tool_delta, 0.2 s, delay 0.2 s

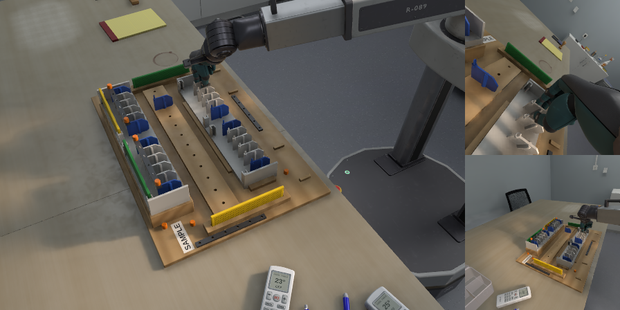R -97 708 958, -1 100 2, -45 -3 89, 11, tips 15 35 122, 23 60 122, 6 61 123, -9 31 76, -18 32 68. Base. Camera 774, -1 73 69, 100 1 0

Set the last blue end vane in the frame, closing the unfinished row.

R500500488500500500499t500500500i500500500m500500500r500501502l500500503 B500500500
